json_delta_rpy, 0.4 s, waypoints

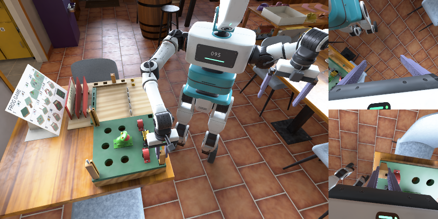R 609 -105 152, 0 0 -100, 56 -83 0, 27. L 319 304 419, 0 0 -100, 0 100 0, 128. Base. Camera 1022 46 939, -65 -23 -73, -36 93 2

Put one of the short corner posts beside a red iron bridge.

{"right": {"position": {"x": 0.0, "y": 0.0, "z": -4.0}, "rotation": {"roll": 0.0, "pitch": 0.0, "yaw": -0.1}, "grip": 0.00}, "left": {"position": {"x": 0.7, "y": 0.2, "z": -0.8}}, "base": {"forward": -0.4, "left": 0.0, "turn_left": 0.0}}
